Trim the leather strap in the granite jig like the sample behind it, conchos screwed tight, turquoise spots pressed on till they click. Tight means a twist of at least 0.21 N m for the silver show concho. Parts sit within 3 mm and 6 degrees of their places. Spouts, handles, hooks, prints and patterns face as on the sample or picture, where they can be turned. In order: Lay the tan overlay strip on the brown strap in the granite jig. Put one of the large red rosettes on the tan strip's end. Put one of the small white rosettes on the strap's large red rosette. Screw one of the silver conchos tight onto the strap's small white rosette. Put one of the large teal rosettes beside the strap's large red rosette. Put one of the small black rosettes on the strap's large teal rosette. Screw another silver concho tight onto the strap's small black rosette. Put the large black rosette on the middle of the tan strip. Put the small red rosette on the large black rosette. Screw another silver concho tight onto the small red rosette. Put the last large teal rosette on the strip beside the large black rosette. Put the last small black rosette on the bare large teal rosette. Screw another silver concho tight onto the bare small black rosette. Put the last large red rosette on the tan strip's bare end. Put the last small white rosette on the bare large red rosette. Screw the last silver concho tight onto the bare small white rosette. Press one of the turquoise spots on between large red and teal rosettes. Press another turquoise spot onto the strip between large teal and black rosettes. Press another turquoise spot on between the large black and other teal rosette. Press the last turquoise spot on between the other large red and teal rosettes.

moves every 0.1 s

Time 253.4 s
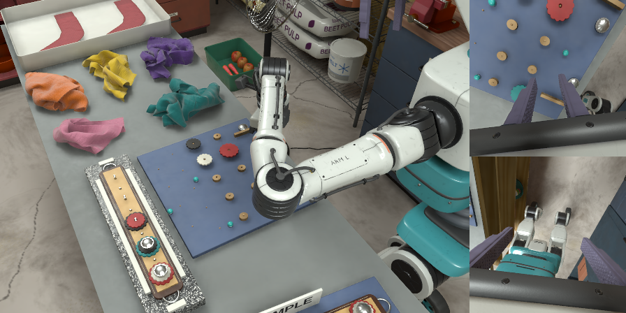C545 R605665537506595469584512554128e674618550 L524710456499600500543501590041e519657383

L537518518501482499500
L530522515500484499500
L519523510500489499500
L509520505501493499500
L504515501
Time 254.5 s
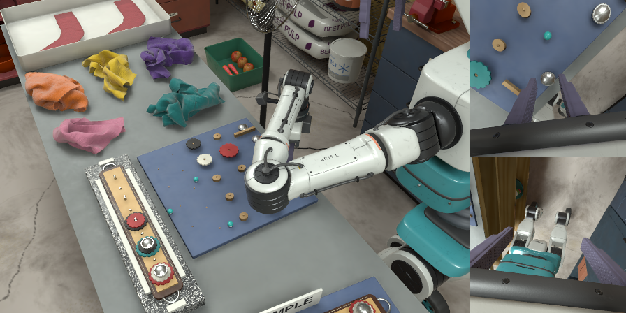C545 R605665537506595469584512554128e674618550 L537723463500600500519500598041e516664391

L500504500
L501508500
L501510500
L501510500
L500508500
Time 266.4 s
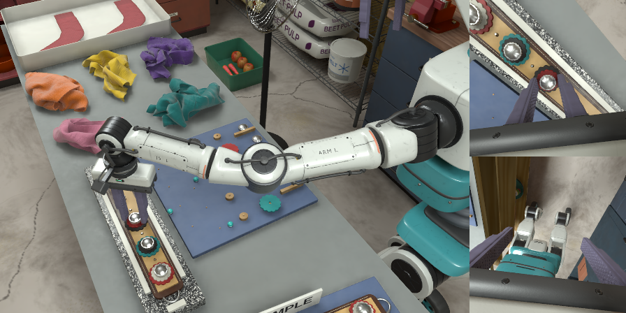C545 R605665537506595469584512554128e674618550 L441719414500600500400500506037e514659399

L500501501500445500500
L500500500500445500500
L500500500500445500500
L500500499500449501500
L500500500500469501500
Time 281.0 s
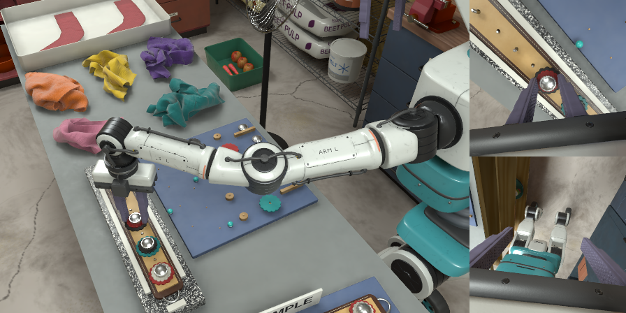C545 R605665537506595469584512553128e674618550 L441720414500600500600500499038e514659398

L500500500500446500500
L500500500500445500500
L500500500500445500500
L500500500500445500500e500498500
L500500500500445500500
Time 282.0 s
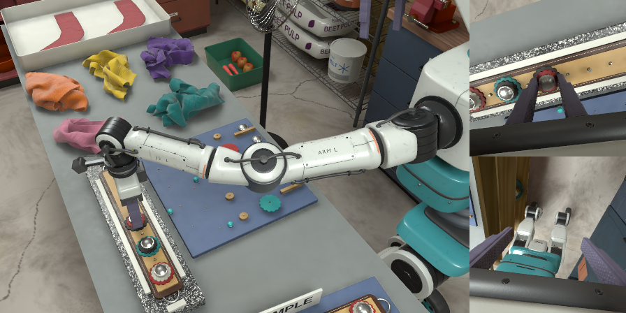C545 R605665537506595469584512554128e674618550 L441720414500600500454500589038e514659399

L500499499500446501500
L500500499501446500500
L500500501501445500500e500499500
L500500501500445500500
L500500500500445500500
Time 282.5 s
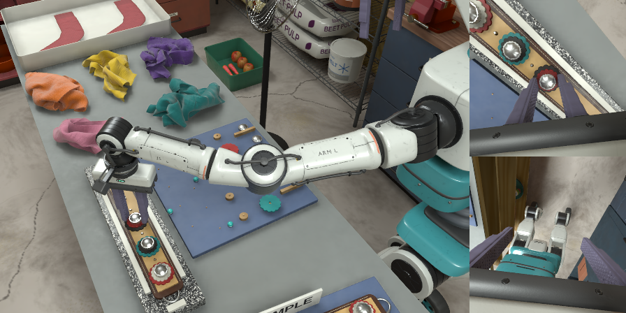C545 R605665537506595469584512554128e674618550 L441719414500600500400500506038e514660399

L500500500500445500500
L500500500500445500500
L500500500500446500500
L500500499500450500500e501498498
L500500500500468500500
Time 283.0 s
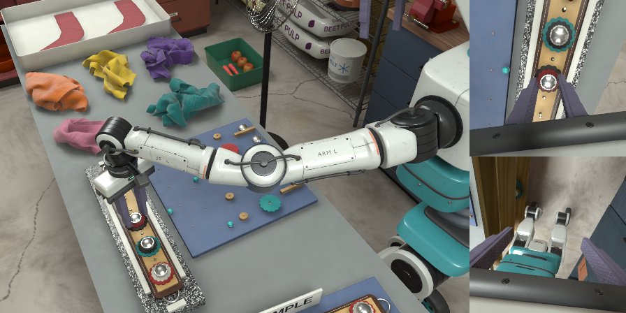C545 R605665537506595469584512554128e674618550 L441720414500600500442500419038e514660399

hold
hold
L500500500500500501462
hold
L500500499500500500500
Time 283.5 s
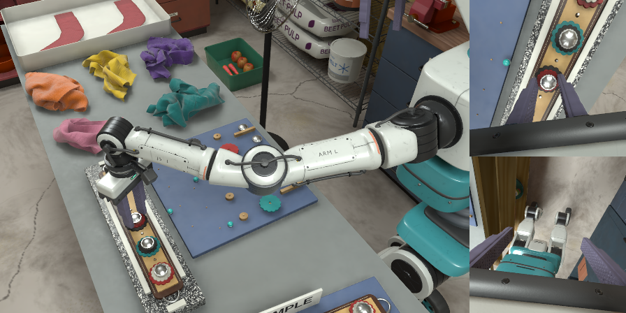C545 R605665537506595469584512553128e674618550 L441720414500600500451500413036e514660398

hold
hold
L500500501
hold
hold
L500500501500522500500
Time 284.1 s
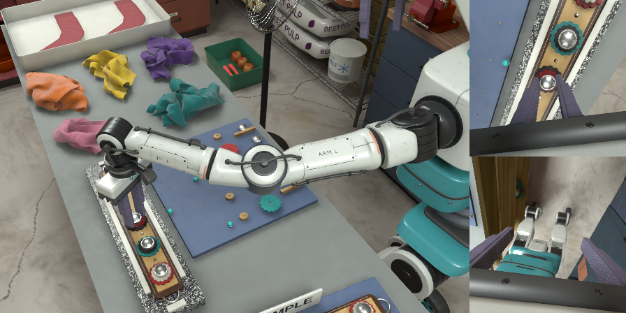C545 R605665537506595469584512554128e674618550 L441720414500600500447500415029e514660399

L500500501500543500500
L500500501500551499500
L500500501500551499500
L500500501500551500500
L500500501501552500500
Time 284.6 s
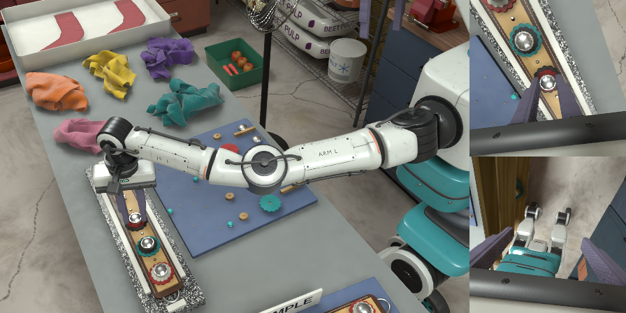C545 R605665537506595469584512554128e674618550 L441720414500600500400500494029e514660398

L500500501500552499500
L500500501500551499500
L500500501500551500500
L500500501500552500500
L500500501500552499500
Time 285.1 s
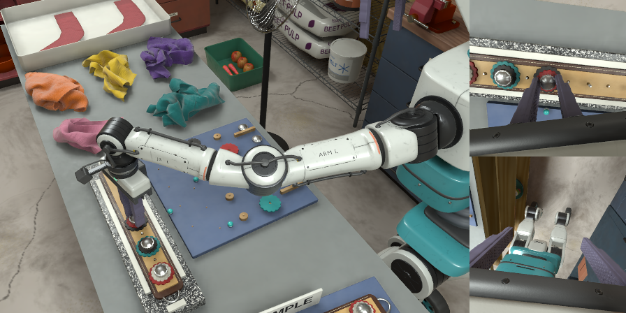C545 R605665537506595469584512554128e674618550 L441720414500600500439499579029e514660398

L500500501500551499500
L500500501499551500500e499496499
L500500501499552500500
L500500501500552500500
L500500501499551500500
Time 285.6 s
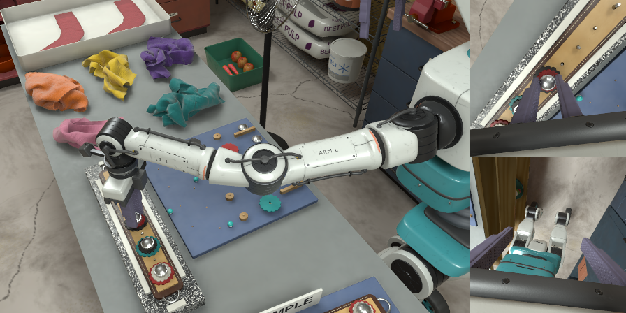C545 R605665537506595469584512553128e674618550 L441720414500600500530500595029e514659398

L500500501499551500500
L500501501500552500500
L500501501500552500500
L500501501500551500500
L500501502500551500500
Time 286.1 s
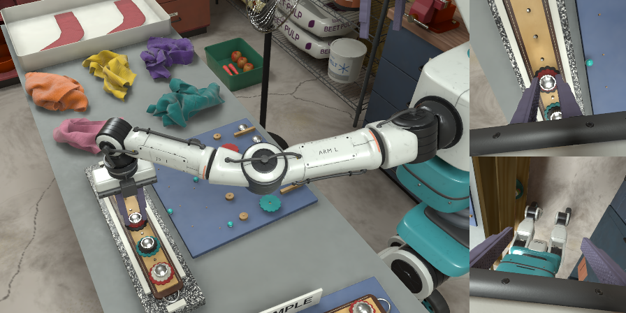C545 R605665537506595469584512554128e674618550 L441720414500600500596500529029e514659398

L500501502500551500500
L500501501500552500500
L500501501500552500500
L500501501500551500500
L500501502500551500500e501497498
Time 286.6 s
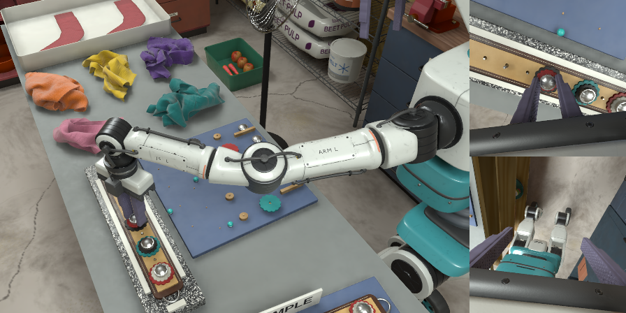C545 R605665537506595469584512554128e674618550 L441720414500600500579500438029e514659398

L500501502500552500500
L500501501500549500500
L499501501500531500500
L499501501500512500500
hold
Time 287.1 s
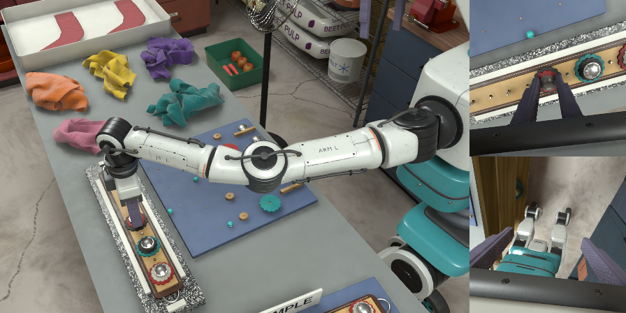C545 R605665537506595469584512554128e674618550 L441720414500600500534499406029e514658398

hold
L499501501501501500510
L499501501501501500508
hold
L499501501500501501500
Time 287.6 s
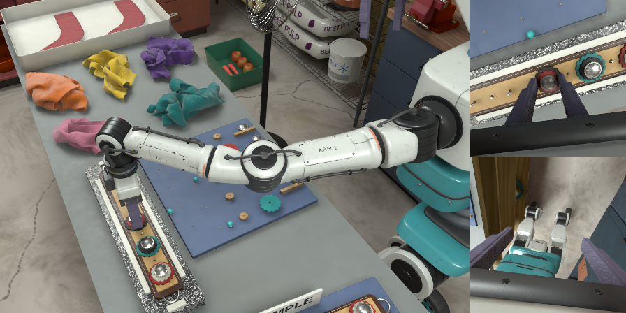C545 R605665537506595469584512553128e674618550 L441720415500600500533500406037e514658399

hold
hold
hold
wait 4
L500500499
hold
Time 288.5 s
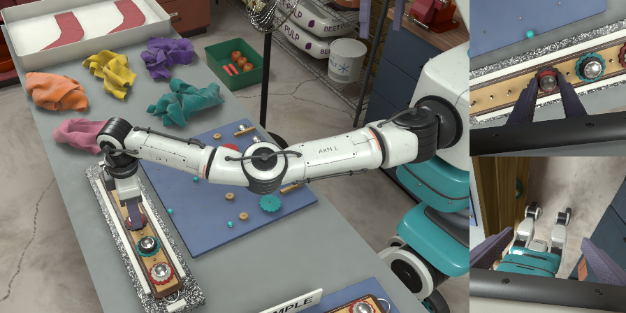C545 R605665537506595469584512554128e674618550 L441720414500600500533500406037e514658398

hold
hold
L500494500500499500500
L501487500500497500500
L507482502500493500500
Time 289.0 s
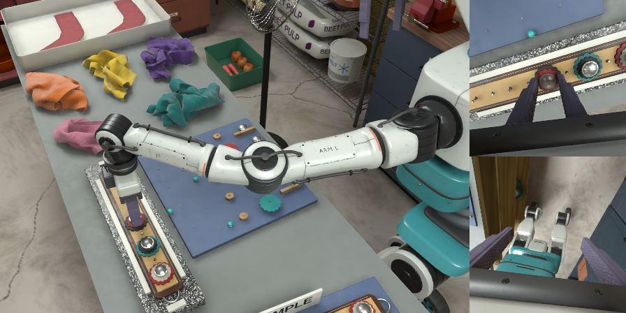C545 R605665537506595469584512554128e674618550 L441716414500600500536500407037e514657397

L514480504500489500528
L524483505500485500500
L532487506501483500500
L537492507501482499500
L539497508501481499500
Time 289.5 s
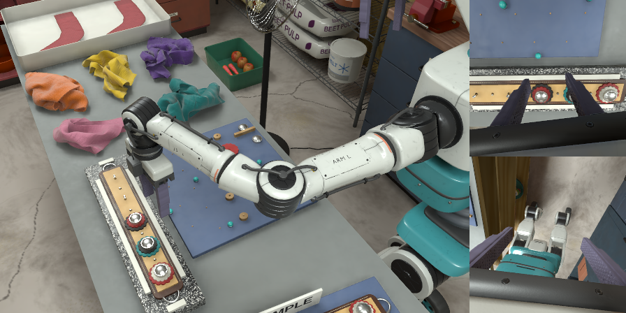C545 R605665537506595469584512554128e674618550 L457709417499600500562501422065e520654381

L539500509501482499500
L539500509501482499500
L539500509501481499500
L539501508501481498500
L539501508501482498500e512493485
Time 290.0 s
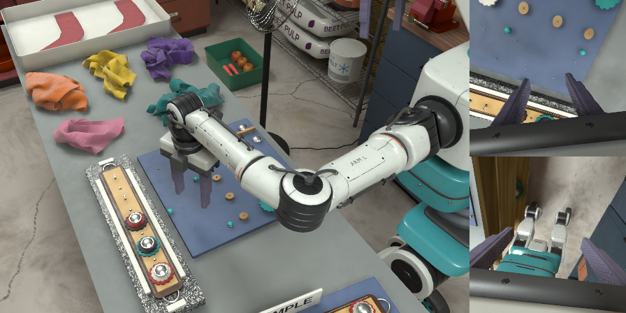C545 R605665537506595469584512554128e674618550 L478709422499600500585500448065e528645367

L539500508500482499500
L538500509500482500500
L538500509501482499500
L538500509501482499500
L537501508500482499500
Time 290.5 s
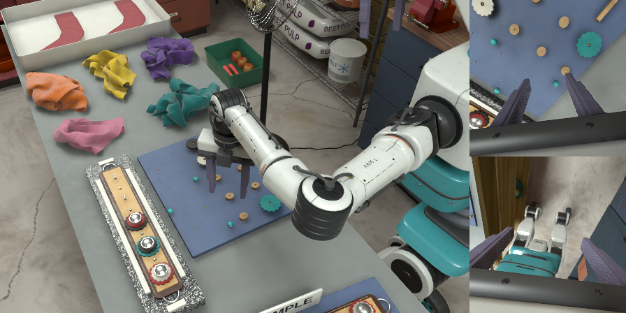C545 R605665537506595469584512554128e674618550 L499709427499600500598501479065e535642361

L538503508500481499500
L537505508501481499500
L536509508501482499500
L535513508500482499500
L529517507500483499500
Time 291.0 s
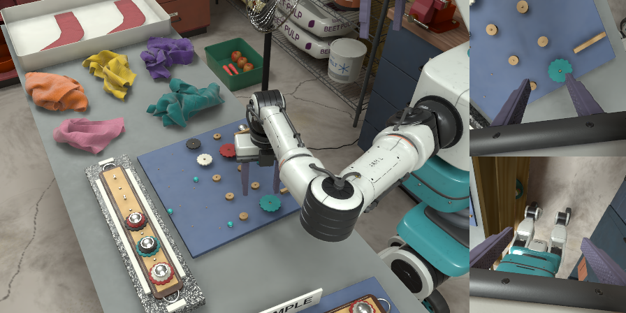C545 R605665537506595469584512554128e674618550 L518714431499600500599501514065e538639358

L522521505501485499500
L514520503500489499500
L507517502500494500500
L503512501
L501508500500499500500
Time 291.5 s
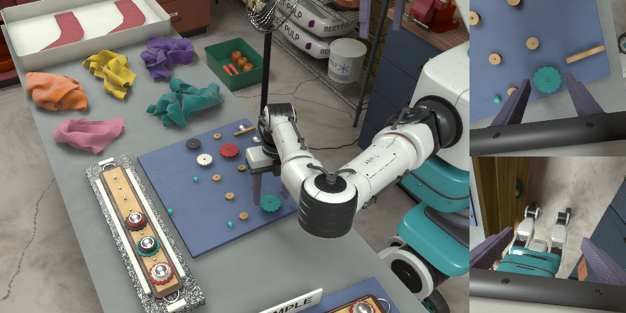C545 R605665537506595469584512554128e674618550 L524723432500600500596500527065e537639360

hold
hold
hold
L499504499
L499509498
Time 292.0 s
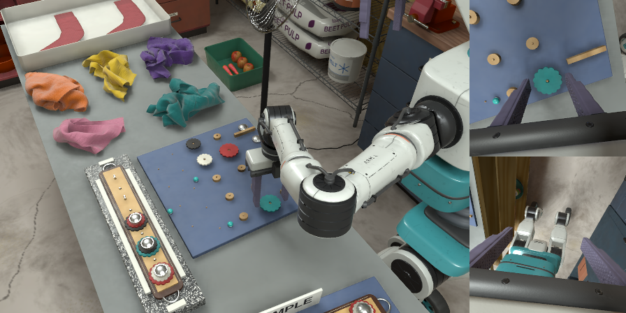C545 R605665537506595469584512554128e674618550 L524725432500600500596500528065e536639360

L499509498
L500506499e500503499
L500503500
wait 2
L500500500500500500489
hold
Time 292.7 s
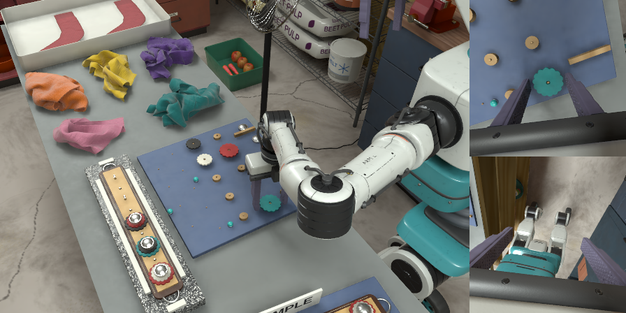C545 R605665537506595469584512553128e674618550 L524727431500600500596500528065e536640360

hold
hold
hold
hold
L500493500
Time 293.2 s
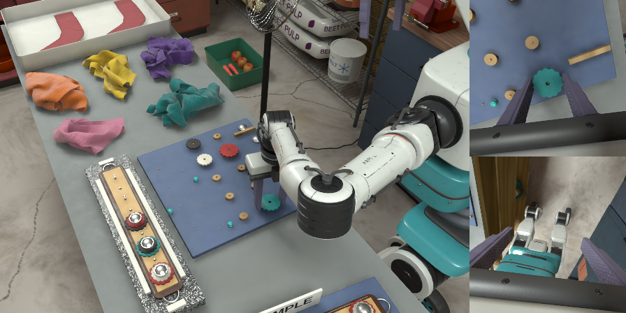C545 R605665537506595469584512554128e674618550 L524727431500600500596500528055e536640360

L500485500
L500474500
L500467500
L500469500
L500477500
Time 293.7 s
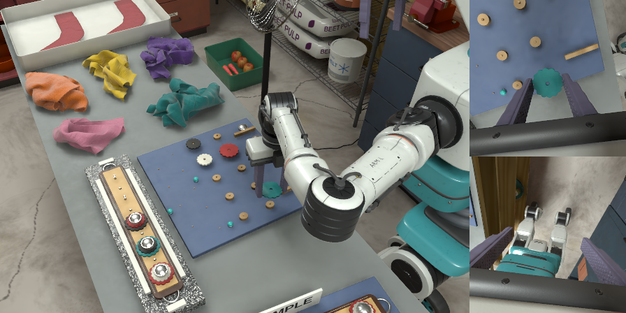C545 R605665537506595469584512554128e674618550 L524713431499600500596501528055e538639358

L500485500
L500491500
L500496500
hold
hold
hold
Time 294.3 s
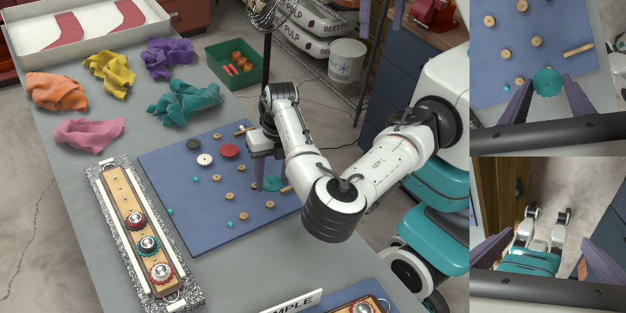C545 R605665537506595469584512554128e674618550 L524709431500600500596500528055e539639358

B508500500
B522500500
B537500500
L498501503500500499500 B549500499
B555500499
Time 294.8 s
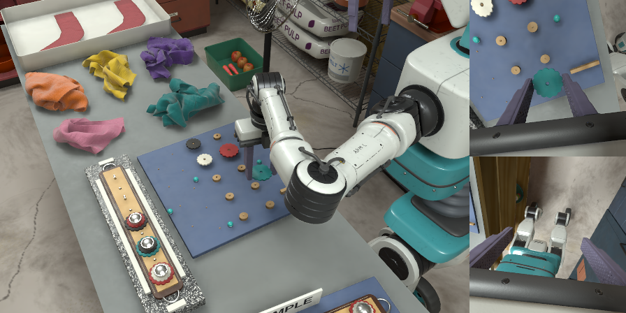C545 R597665549506595469584512553128e666618562 L516709443500600500596500528055e531639370

L500500500 B556500500
B552500500
B543500499
B529500499
B514500500
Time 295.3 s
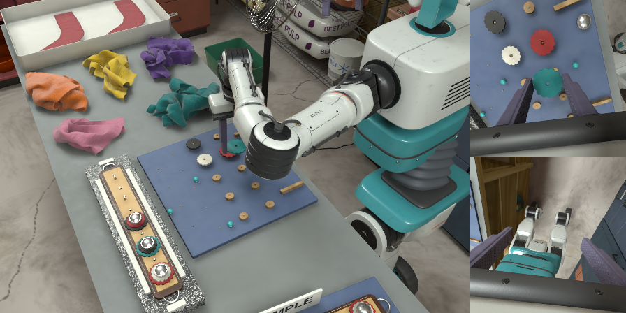C545 R583665571506595469584512553128e652618583 L501709465501600500596500527055e516639391

hold
hold
hold
hold
hold
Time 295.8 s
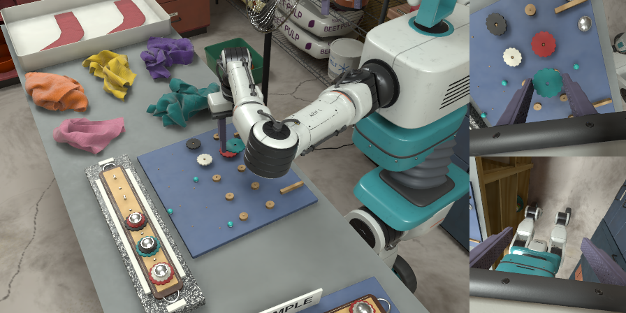C545 R583665571506595469584512553128e652618583 L501709465500600500596500528055e516639391

hold
L494499498
L485499495
L473499490
L463499487
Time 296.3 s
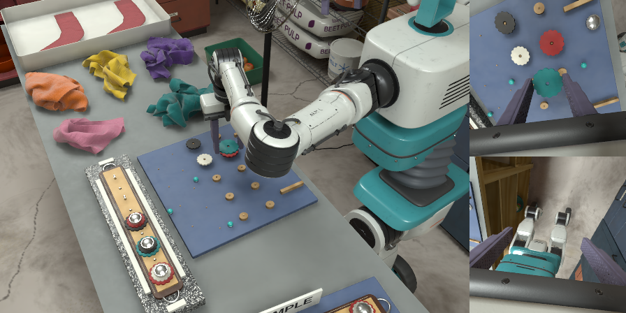C545 R583665571506595469584512553128e652618583 L495708463500600500596499527055e517638391

L455499484
L449500482
L447500482
L447500482499500501500
L447500482
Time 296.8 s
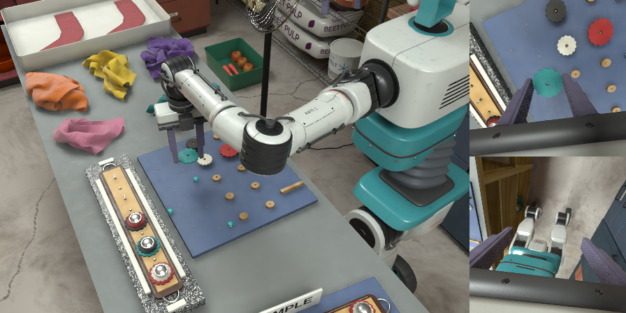C545 R583665571506595469584512553128e652618583 L468708454501600500596499528055e513640394

L447500482
L446501482
L446502482
L449504483
L455507485
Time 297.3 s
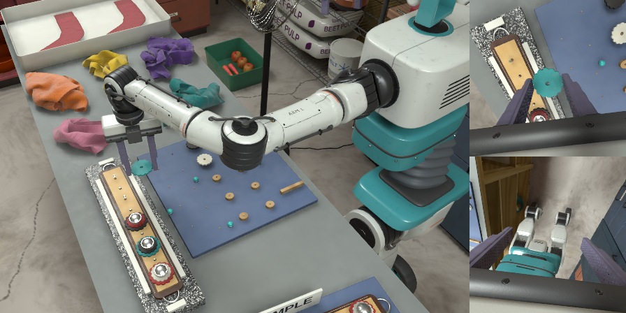C545 R583665571506595469584512553128e652618583 L439709444501600500596499527055e503648405

L467509489
L478510493
L487509497
L494507500
hold
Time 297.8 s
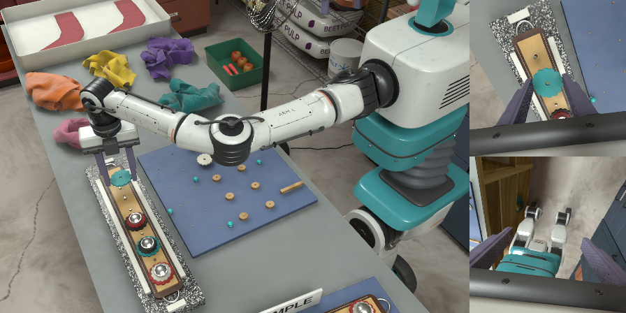C545 R583665571506595469584512553128e652618583 L429714440501600500596499527055e498653413

hold
hold
hold
L501501494
L503503488500499500500
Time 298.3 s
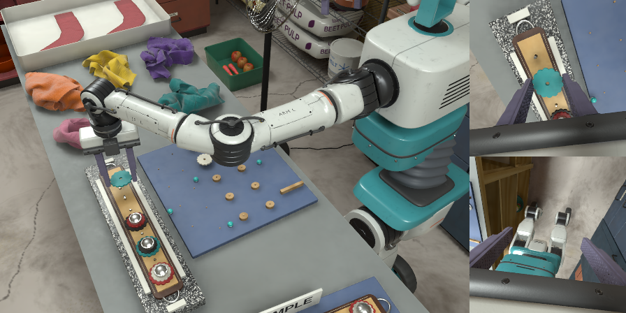C545 R583665571506595469584512553128e652618583 L429714439500600500596500527055e499653412

L505504484
L505505483500499500500
L504507487
L503510492
L501512496
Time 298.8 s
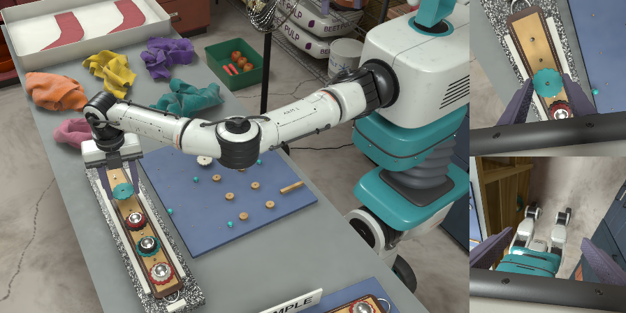C545 R583665571506595469584512553128e652618583 L431718432500600500596500529055e502649407

L500512499
L500510500
L500507500
L500504500
L500501500500500500510
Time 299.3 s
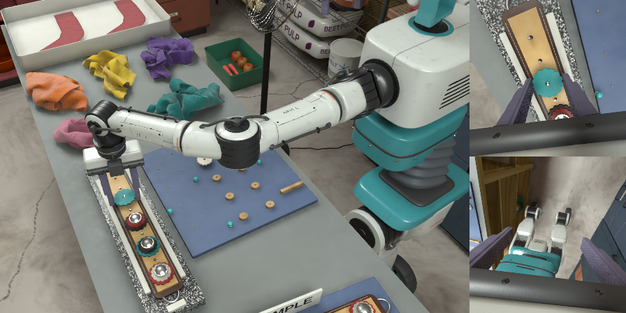C545 R583665571506595469584512553128e652618583 L431723431500600500596500529055e502650407

hold
hold
hold
hold
hold
L500494500
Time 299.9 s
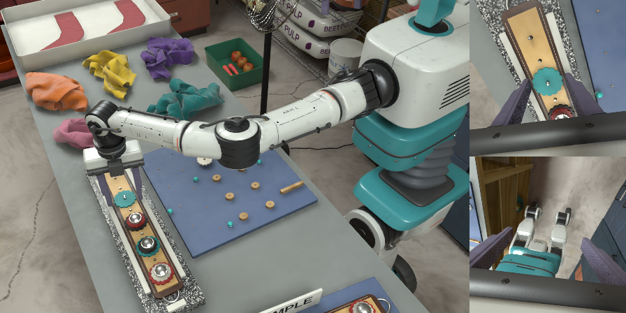C545 R583665571506595469584512553128e652618583 L431723431500600500596500529065e502650407

L501487502500499500500
L505477506500497500500
L510471513500494500488
L517474525500493500500
L525481535500492500500
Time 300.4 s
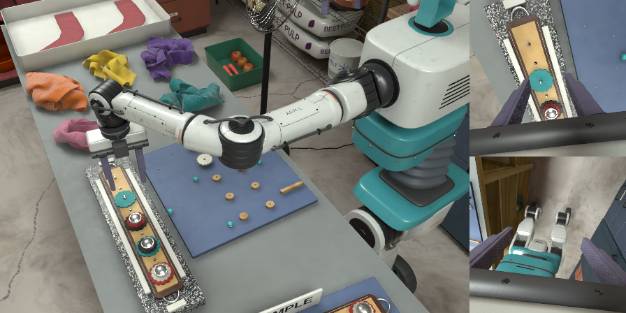C545 R583665571506595469584512553128e652618583 L435711438500600500593500536065e503647405

L529490540500492500500
L530496542501492499500
L531500543501492499500
L531501543501492499500
L531501543501492499500
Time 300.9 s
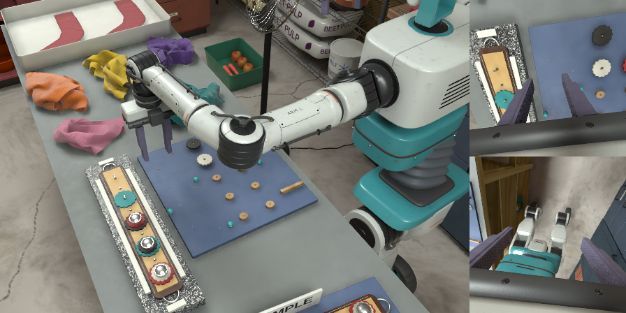C545 R583665571506595469584512553128e652618583 L452708460499600500587501550053e503648405

L531502543501492499500
L530507542500491500500
L529512540500491500500
L525519535501493499500
L519523527501494499500
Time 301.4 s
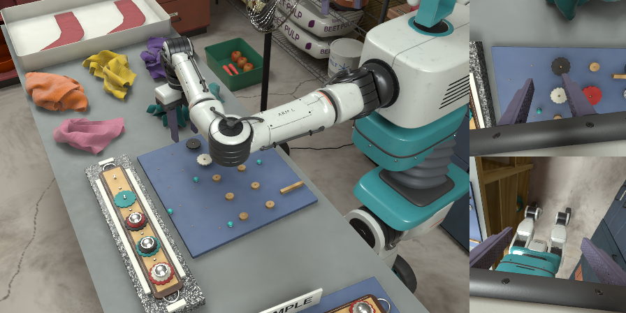C545 R583665571506595469584512553128e652618583 L467713482499600500578501562053e498655414

L512523516501495499500e495505509
L506520507500497500500
L501513503
L500509501
L500504500
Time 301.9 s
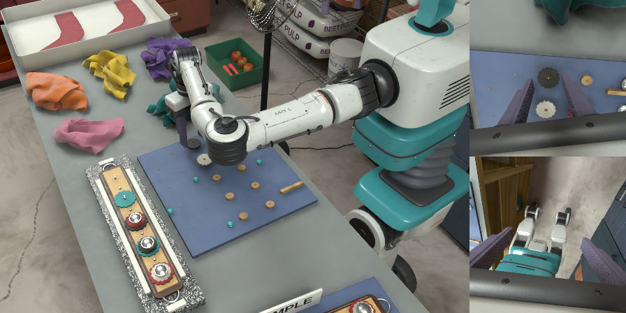C545 R583665571506595469584512553128e652618583 L471723487500600499575501566053e497657417

hold
hold
hold
L499505501
L500510501500499500500
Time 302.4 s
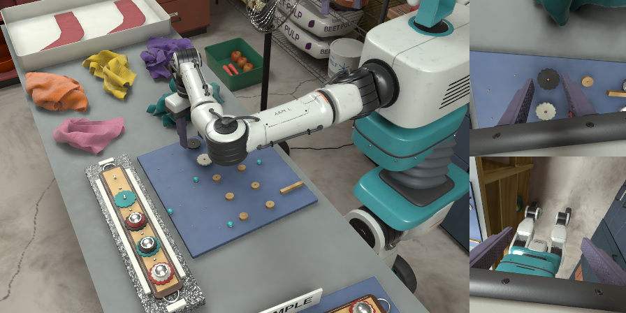C545 R583665571506595469584512553128e652618583 L471724487500600500575500566053e497657417

L500511501
L500508501
hold
hold
L500500500501500500490
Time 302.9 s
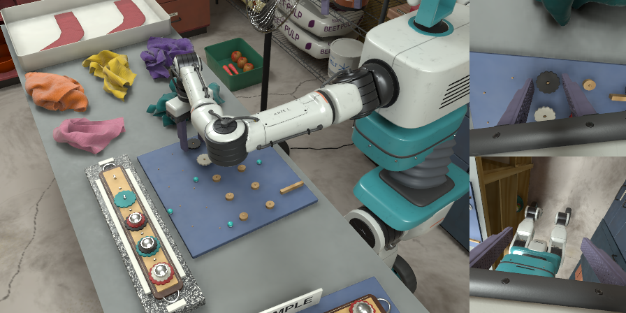C545 R583665571506595469584512553128e652618583 L471727487500600500574500567053e496658417

hold
hold
hold
L500500500500500500497
hold
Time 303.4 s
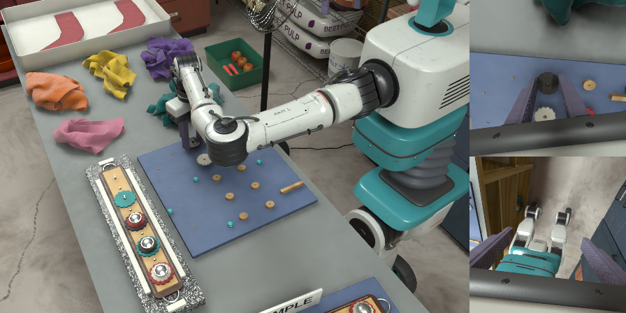C545 R583665571506595469584512553128e652618583 L471727487500600500574500567040e497658416

hold
hold
L500494500
L499486499
L497475496
